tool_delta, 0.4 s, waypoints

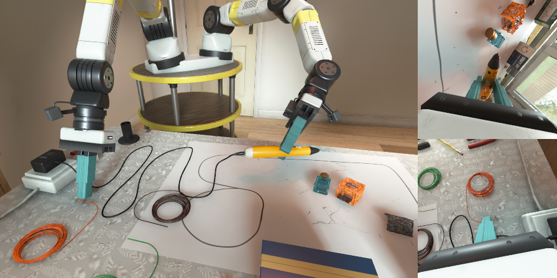R -296 344 426, -12 90 -42, -97 -1 26, 0. L 170 299 503, -54 51 -67, 2 -79 -62, 31. Camera 368, -2 46 89, 100 4 0

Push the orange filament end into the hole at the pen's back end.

R510499487509493464516 L500500500500500500469
